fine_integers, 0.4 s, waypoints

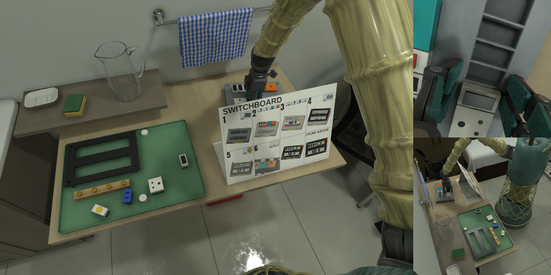R 591 -637 60, 0 1 -100, -60 80 1, 57. Base. Camera 367 64 800, 31 -47 -82, -83 -55 0
59102,-63740,6020,9966,-29790,-143,5700,0,0,0

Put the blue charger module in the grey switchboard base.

59229,-63391,7203,10293,-29684,-153,5702,-4,3,0
